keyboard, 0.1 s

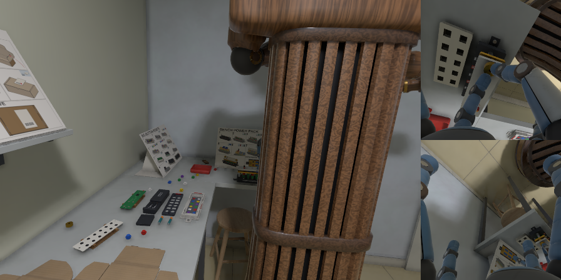R 751 266 1224, 0 100 0, -100 0 9, 195, tips 0 -110 179, 109 0 179, 0 109 179, -109 0 179. L 356 434 1296, 0 100 0, 86 0 -50, 7, tips 0 13 179, 146 0 157, 0 -13 179, -146 0 157. Base. Camera 553, 1 23 97, 100 -4 0

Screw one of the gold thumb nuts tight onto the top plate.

L> q10 x1
